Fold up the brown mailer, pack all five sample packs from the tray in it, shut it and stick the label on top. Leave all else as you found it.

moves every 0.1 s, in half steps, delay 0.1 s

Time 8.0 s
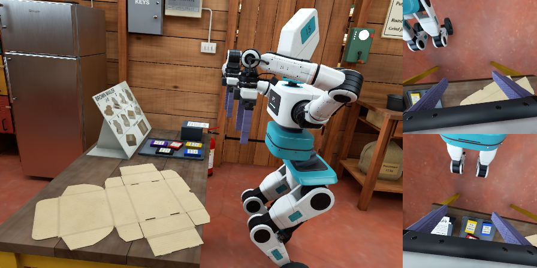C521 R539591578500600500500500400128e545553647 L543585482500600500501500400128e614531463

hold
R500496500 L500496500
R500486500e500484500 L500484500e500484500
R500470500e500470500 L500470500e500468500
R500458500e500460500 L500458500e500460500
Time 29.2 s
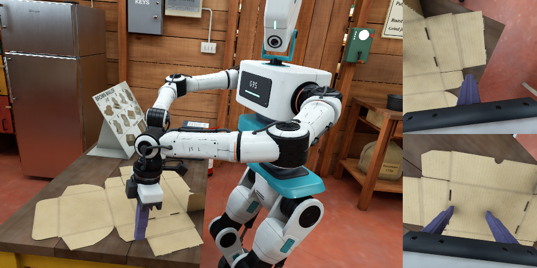C521 R465636464493600497543500410093e478556539 L470631397490600499543503410000e550554386

hold
hold
hold
L498506500
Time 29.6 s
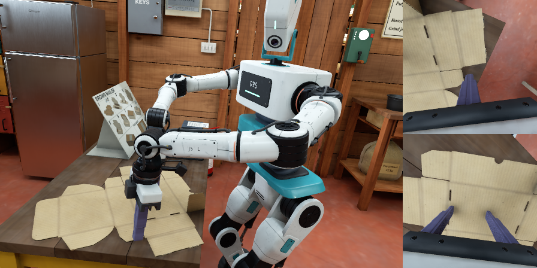C521 R465636464493600497543500410093e478556539 L470631397489599498543503410000e550554386

hold
hold
hold
L498520500
L496536502498500500500
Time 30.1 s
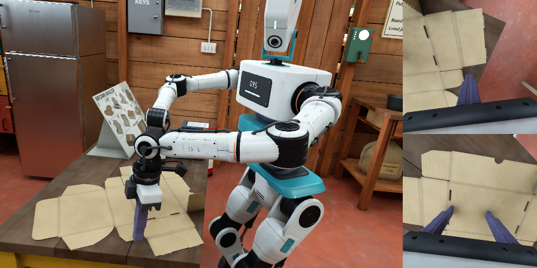C521 R465636464493600497543500410093e478556539 L470631397489599498543503410000e550555386

L496534503
L493522507
L490514513
L490510517
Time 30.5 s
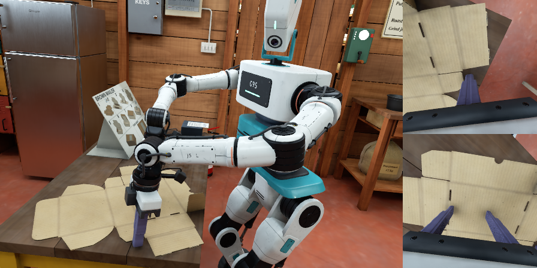C521 R465636464493600497543500410093e478556539 L469637398489599497543502410000e549557387

L490510519
L492506513
L493494509506500501500
L493480511510500503500
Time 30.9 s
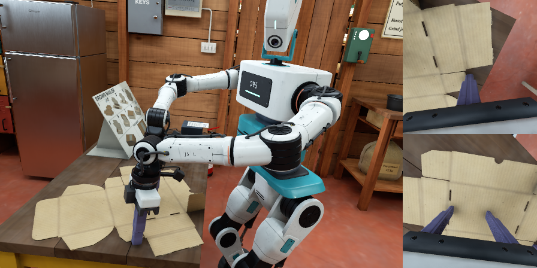C521 R465636464493600497543500410093e478556539 L468637400490599496543501410000e548557388

L490468517515502506500
L487466521521504509500
L485468526525504513500
L482472530527504513500
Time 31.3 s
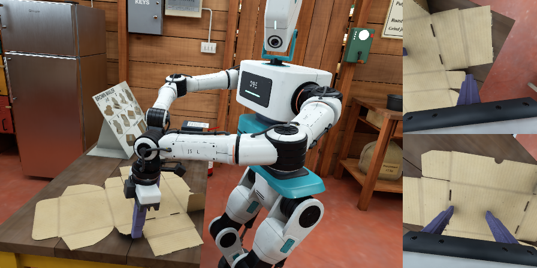C521 R465636464493600497543500410093e478556539 L468631401486599505542511410000e550556386

L480478536527504513500
L477488542525504511500e508508497
L474502549517502508500e491506505
L471520557
